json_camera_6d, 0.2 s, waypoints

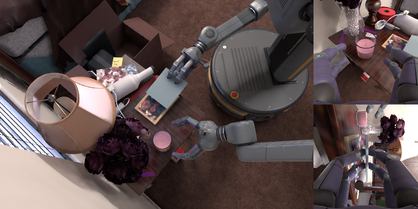R 79 -116 1096, -63 77 -12, -13 -26 -96, 0, tips 22 -7 175, 22 11 176, -22 10 175, -22 -8 174. L 88 143 982, -81 18 56, 1 -95 32, 107, tips 22 64 176, 22 -63 176, -22 -64 176, -22 64 176. Camera 1072, -7 -32 -95
{"right": {"position": [0.079, -0.116, 1.096], "rotation": [0.768, 0.585, -0.259, -0.126, -0.258, -0.958], "gripper": 0.000, "thumb": [0.022, -0.007, 0.175], "index": [0.022, 0.011, 0.176], "middle": [-0.022, 0.010, 0.175], "ring": [-0.022, -0.008, 0.174]}, "left": {"position": [0.088, 0.143, 0.982], "rotation": [-0.590, -0.260, -0.765, 0.006, -0.948, 0.318], "gripper": 0.107, "thumb": [0.022, 0.064, 0.176], "index": [0.022, -0.063, 0.176], "middle": [-0.022, -0.064, 0.176], "ring": [-0.022, 0.064, 0.176]}}

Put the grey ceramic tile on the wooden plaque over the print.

{"right": {"position": [0.076, -0.109, 1.127], "rotation": [0.766, 0.589, -0.259, -0.123, -0.260, -0.958], "gripper": 0.000, "thumb": [0.022, 0.023, 0.157], "index": [0.022, -0.034, 0.146], "middle": [-0.022, -0.032, 0.147], "ring": [-0.022, 0.032, 0.148]}, "left": {"position": [0.088, 0.142, 0.981], "rotation": [-0.602, -0.256, -0.756, 0.005, -0.948, 0.317], "gripper": 0.108, "thumb": [0.022, 0.064, 0.176], "index": [0.022, -0.063, 0.176], "middle": [-0.022, -0.064, 0.175], "ring": [-0.022, 0.064, 0.175]}}
